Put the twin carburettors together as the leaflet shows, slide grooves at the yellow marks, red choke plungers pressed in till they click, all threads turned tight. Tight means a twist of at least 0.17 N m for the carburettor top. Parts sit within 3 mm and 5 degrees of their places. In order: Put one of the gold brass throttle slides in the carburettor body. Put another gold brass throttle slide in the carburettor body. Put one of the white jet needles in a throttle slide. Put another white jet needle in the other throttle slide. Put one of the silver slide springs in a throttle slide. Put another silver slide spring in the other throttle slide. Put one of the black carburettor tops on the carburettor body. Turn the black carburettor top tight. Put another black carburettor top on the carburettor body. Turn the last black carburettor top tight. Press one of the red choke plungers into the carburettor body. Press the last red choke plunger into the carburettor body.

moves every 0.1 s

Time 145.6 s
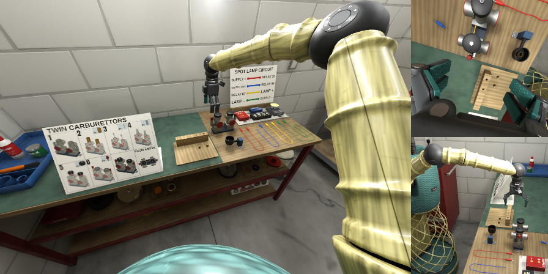C539 R507592438500600500528500404112e570502341

hold
hold
hold
hold
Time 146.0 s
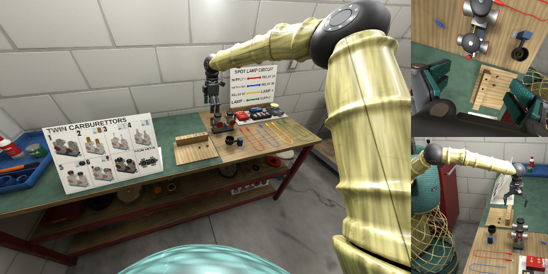C539 R507592438500600500528500404112e571502341

hold
hold
hold
hold
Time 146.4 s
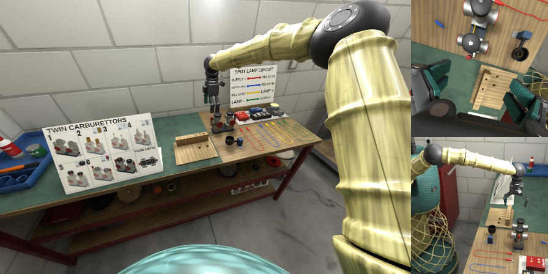C539 R507592438500600499528500404112e571502341

hold
hold
hold
hold
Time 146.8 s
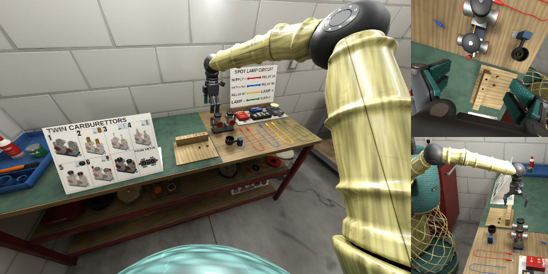C539 R507592438500600499528500404112e571502341

done
